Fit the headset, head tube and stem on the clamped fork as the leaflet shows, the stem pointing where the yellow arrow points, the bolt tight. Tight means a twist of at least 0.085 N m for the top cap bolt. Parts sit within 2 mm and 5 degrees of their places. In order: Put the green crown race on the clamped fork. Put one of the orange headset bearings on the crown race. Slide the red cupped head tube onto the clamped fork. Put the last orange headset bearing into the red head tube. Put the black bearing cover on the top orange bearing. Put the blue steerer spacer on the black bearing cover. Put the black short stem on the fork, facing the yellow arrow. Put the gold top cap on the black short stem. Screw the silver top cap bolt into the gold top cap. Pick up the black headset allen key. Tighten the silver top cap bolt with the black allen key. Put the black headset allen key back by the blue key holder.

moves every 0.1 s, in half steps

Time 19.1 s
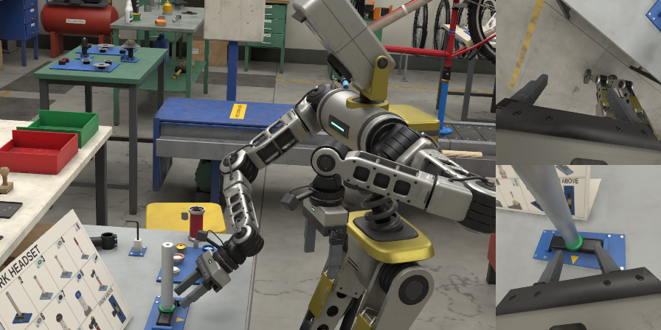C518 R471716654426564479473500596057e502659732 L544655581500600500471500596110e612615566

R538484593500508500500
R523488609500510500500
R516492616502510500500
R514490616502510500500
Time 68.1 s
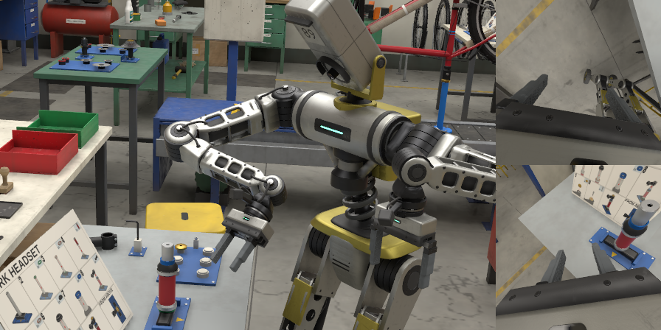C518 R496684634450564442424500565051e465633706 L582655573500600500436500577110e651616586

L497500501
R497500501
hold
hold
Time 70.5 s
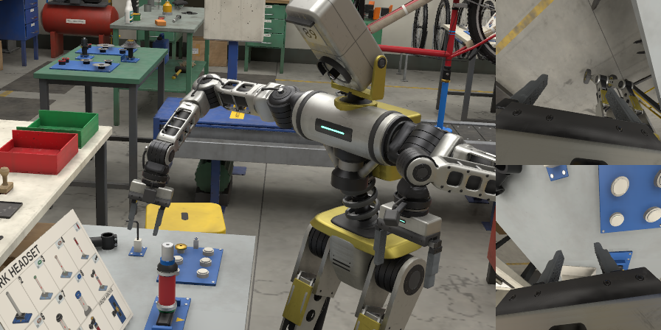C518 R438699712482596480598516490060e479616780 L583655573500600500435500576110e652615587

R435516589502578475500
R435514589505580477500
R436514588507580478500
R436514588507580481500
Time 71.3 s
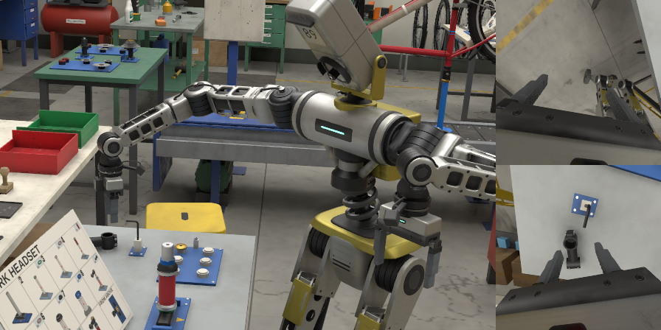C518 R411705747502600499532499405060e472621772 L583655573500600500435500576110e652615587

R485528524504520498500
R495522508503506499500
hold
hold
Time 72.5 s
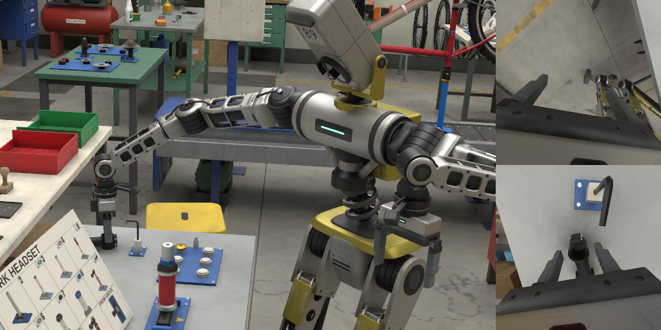C518 R409723750503600501523500403060e468632761 L583655573500600500435500576110e652615587

R498534499
R500522500
hold
hold
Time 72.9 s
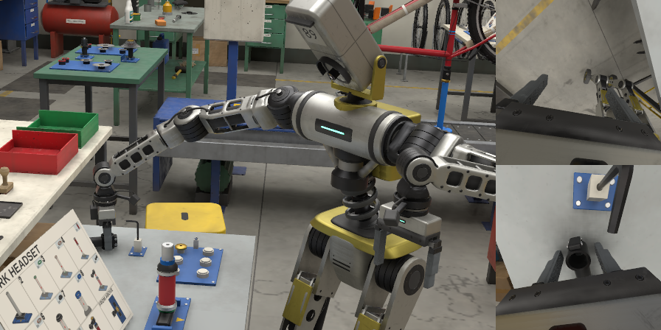C518 R409728750503600501523500403060e468635758 L583655573500600500435500576110e652615587

R500500500500500500460
R500500500500500500460
R500500500500500500460
R500500500500500500463
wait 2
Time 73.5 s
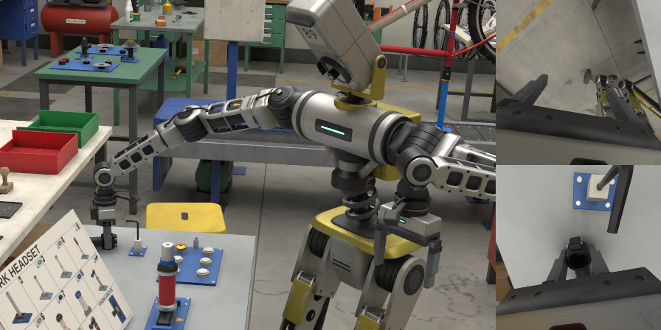C518 R409728750503600501523500403038e468635758 L583655573500600500435500576110e652615587

hold
hold
R500482500
R501466498500498500500
R504450483499486502500
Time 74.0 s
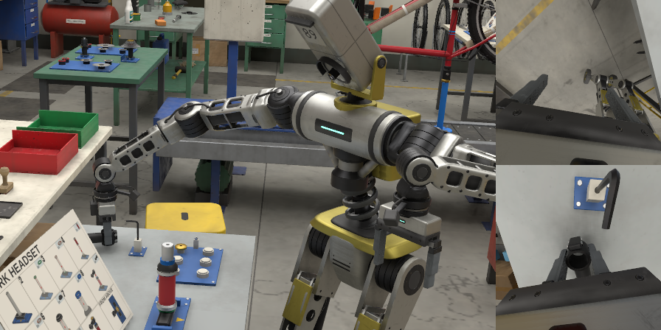C518 R409723750503600501524500403038e468633761 L583655574500600500435500576110e652615587

R507440464497470501500
R512430444498452499500
R515426429498440499500
R517424423497434501500e497466508
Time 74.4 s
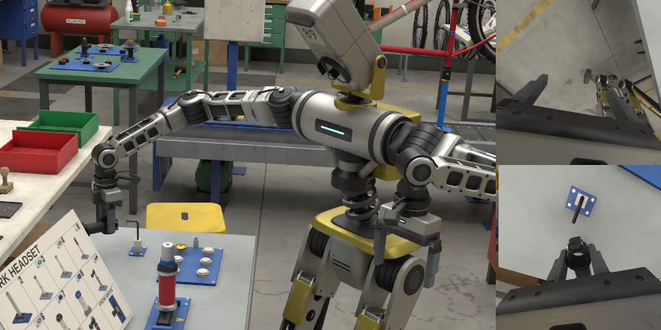C518 R412709737503600501558499419038e469625766 L583655573500600500435500576110e652615587

R517422423497432501500
R518422421498432499500
R519424419498432499500
R519424419497432501500
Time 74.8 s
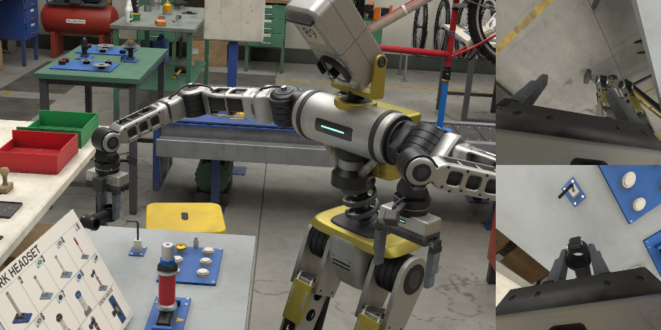C518 R416692720502600501591498458038e468620765 L583655573500600500435500576110e652615587

R519426419497432501500
R525432416498432499500
R535440413498430499500
R545452412499428502500
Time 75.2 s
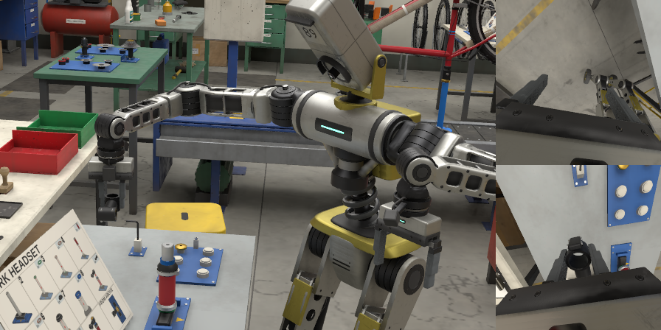C518 R422678702502600501600498508038e465618760 L583655573500600500435500576110e652615587

R553464410497428501500e484490466
R562478411498430499500
R565484411498432499500
R566488412499434502500
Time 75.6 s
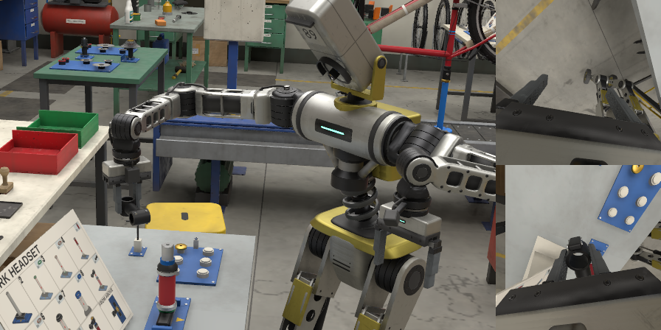C518 R435674683501600501582499557038e461617751 L583655573500600500435500576110e652615587

R568490413497434501500
R569490411498434499500
R568490413500432500500e487496428
R568490413500432500500e490494422
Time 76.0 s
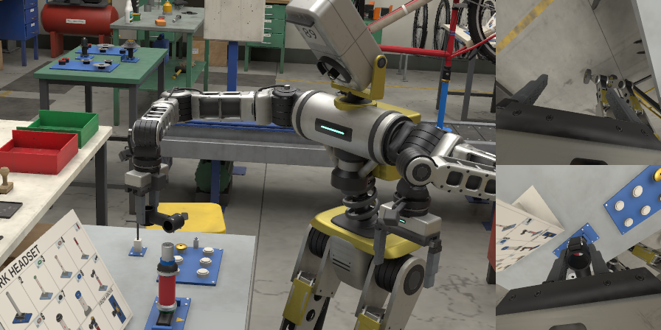C518 R450671665500600501544499590038e458618738 L583655573500600500435500576110e652615587

R567490415498434499500e495498423
R560494425498442499500e499500428
R547500438497454501500
R529516462497472501500
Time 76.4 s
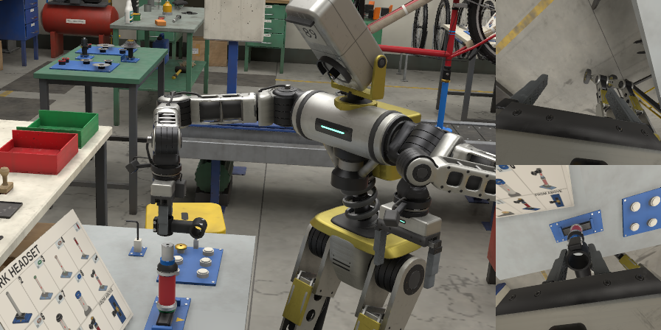C518 R461671650500600500507500600038e458618723 L583655573500600500435500576110e652615587

R514528483498486499500
R505522496
hold
hold
hold
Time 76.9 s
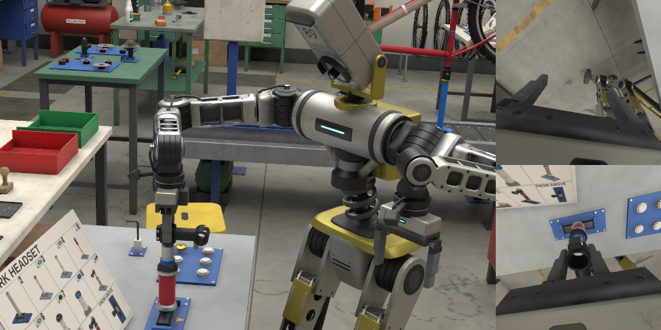C518 R463675649500600500503500600038e458620721 L583655573500600500435500576110e652615587

R498506499
R498514499
R500518500
R500518500
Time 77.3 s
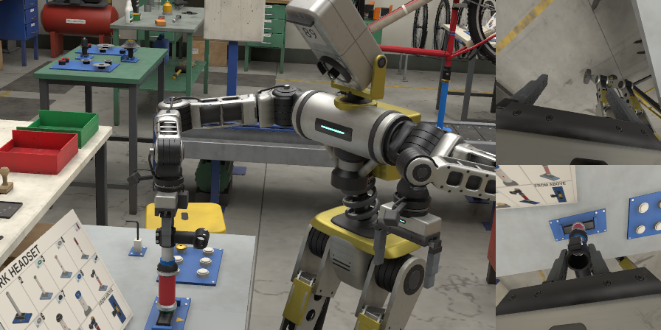C518 R462677648500600500503500600038e459621721 L583655573500600500435500576110e652615587

R500526500
R500536500502498501500
R500534500
R500526500500500500500
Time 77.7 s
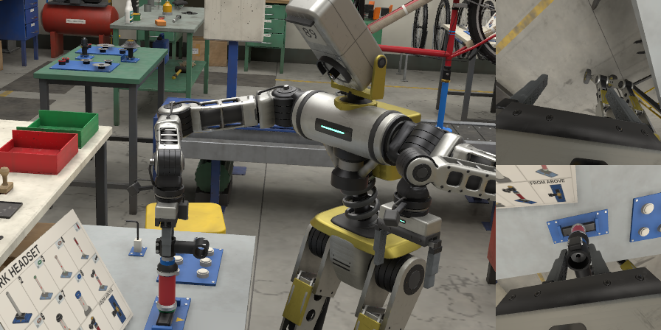C518 R462684648500600500502500600038e459624720 L583655573500600500435500576110e652615587

R499514502
hold
hold
R499500502500500500515
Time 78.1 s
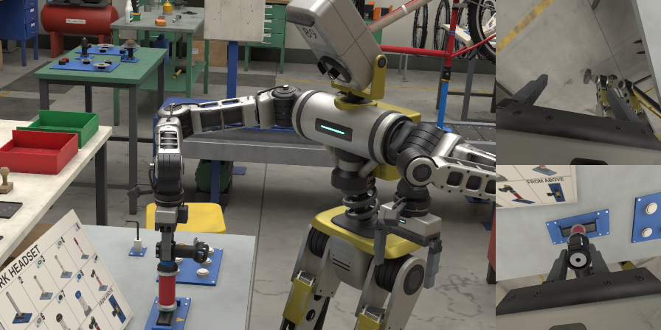C518 R462686648500600500503500600038e459625720 L583655573500600500435500576110e652615587

hold
hold
hold
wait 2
R501476498
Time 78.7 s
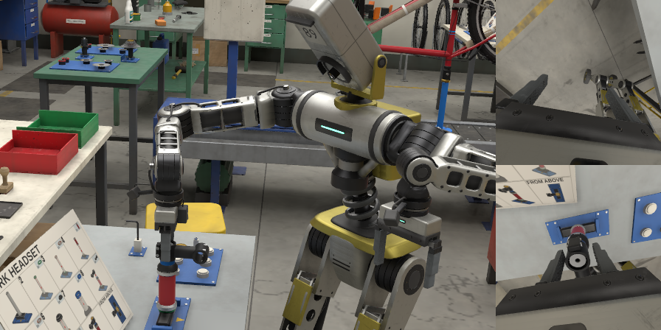C518 R462686649500600500503500600053e459625721 L583655574500600500435500576110e652615587

R501448503
R501424520500504500500
R502418542500508500500e493458541
R500422567500510500500
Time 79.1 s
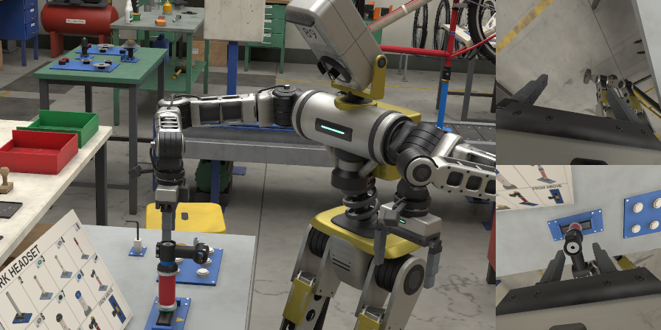C518 R462672653500600499505501600053e458618725 L583655573500600500435500576110e652615587

R501438587501514498500
R502466601501516498500
R502496608501516498500
R500530607503516499500
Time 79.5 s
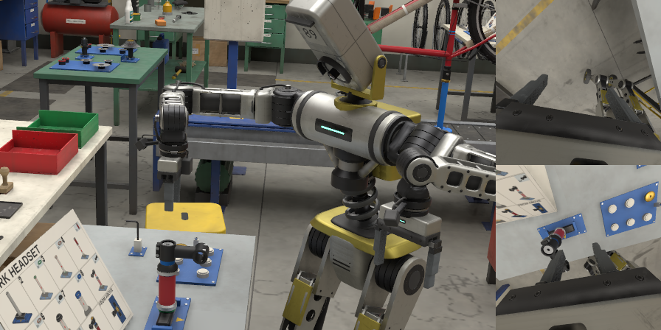C518 R463664673500600499516501599053e460615745 L583655573500600500435500576110e652615587

R500552600502516501500
R501564594500514500500
R501566594501514498500
R501568594501514498500
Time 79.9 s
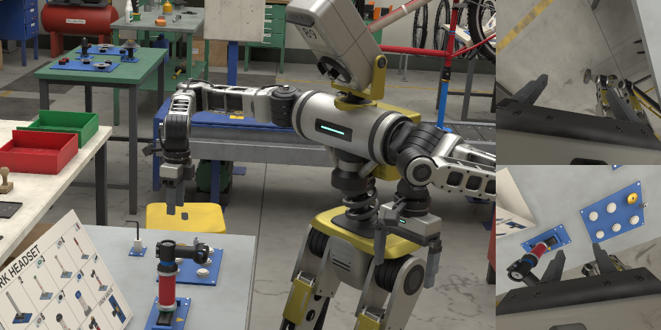C518 R463676694500600500527500596053e468617766 L583655574500600500435500576110e652615587

R503566592500514500500
R503566592500512500500
R500566593500512500500
R500566593500514500500
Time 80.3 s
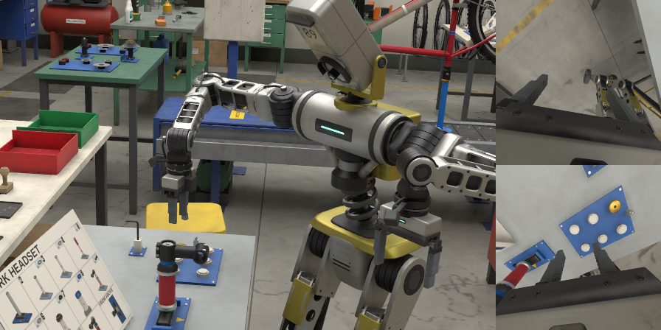C518 R463690714500600500536500593053e479615781 L583655574500600500435500576110e652615587

R501566591502514501500
R501566591502514501500
R501566591500514500500
R501558584500512500500
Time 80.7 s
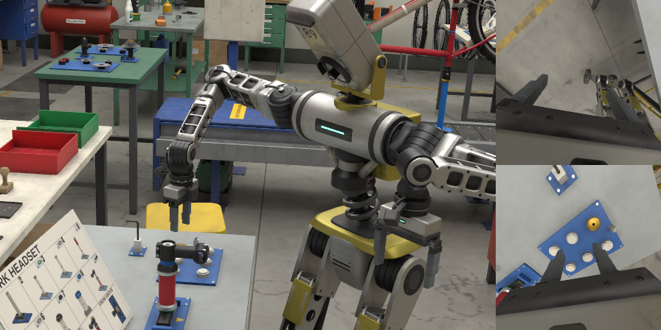C518 R463705733500600500546500589053e488610788 L583655573500600500435500576110e652615587

R502550568500510500500e517496514
R501546543
R499540521500502500500
R500524507
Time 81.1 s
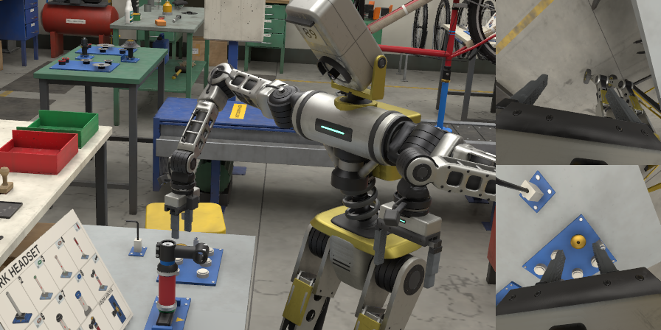C518 R463715743500600500550500587053e489610789 L583655574500600500435500576110e652615587

hold
R500500500
hold
R500504500
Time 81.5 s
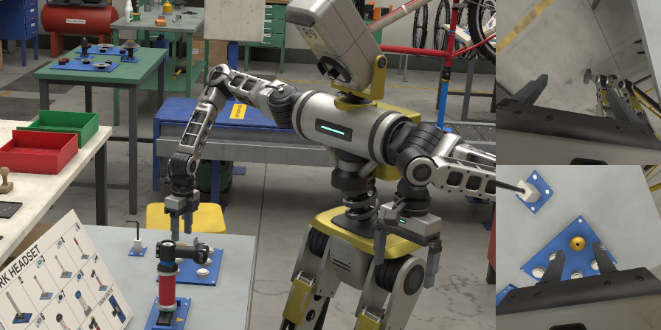C518 R463716744500600500550500587053e488611789 L583655573500600500435500576110e652615587

R500518500
R500534500
R500540500
R500536500
